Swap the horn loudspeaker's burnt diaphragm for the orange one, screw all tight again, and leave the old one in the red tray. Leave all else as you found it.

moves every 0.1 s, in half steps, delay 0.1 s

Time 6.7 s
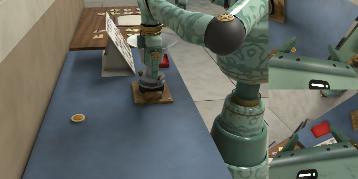C529 R568609656500600499471499404110e633583650 L511604472501600500515500401110e549553410

L499500477498492501500 B492501482
L500500478500494500500 B493501484
L501498480500494500500 B494500485
L500498483500494500500 B494500487
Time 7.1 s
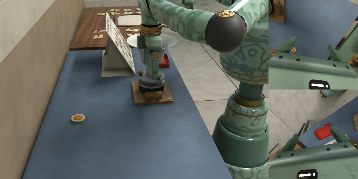C529 R577609657500600499467499406110e642583648 L510604471500600500515500401110e550550410

L499500487500496500500 B495500488
L499500487500496500500 B496500490
L500500489 B497500492
L500500494500498500500 B497500495
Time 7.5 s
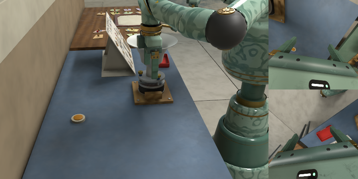C529 R582609658500600499464499407110e647583647 L510604472500600500515500401110e549549410

L500500496 B498500497
hold
hold
hold
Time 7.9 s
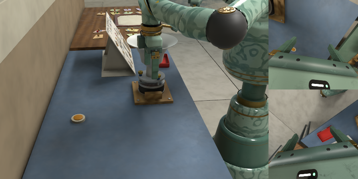C529 R584609658500600499463499407110e649583646 L511604472500600500514500401110e550549410

hold
R501500502502498499500
R500500504504496500500
R499500507509492501500
